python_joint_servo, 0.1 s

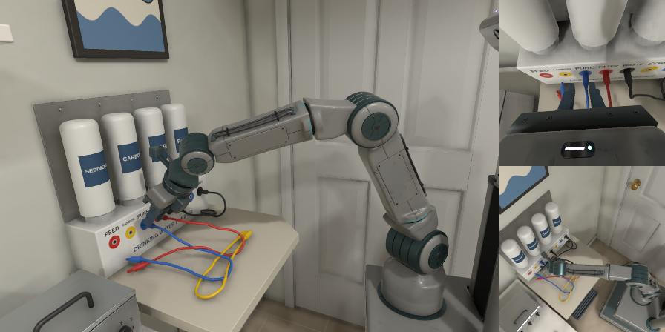R joints -44 22 -23 83 -17 41 42, 668 225 103, 65 -6 -76, -12 -99 -2, 26. Torso joints 251. Base. Camera 215 768 424, 33 -90 -29, -94 -33 -6
arm.servo_j([-0.763, 0.391, -0.398, 1.454, -0.291, 0.713, 0.728])
arm.gripper.move(0.026)
torso.move(0.251)
base.move(0.000, 0.000, 0.000)

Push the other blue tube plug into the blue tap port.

arm.servo_j([-0.697, 0.378, -0.295, 1.422, -0.154, 0.770, 0.597])
arm.gripper.move(0.023)
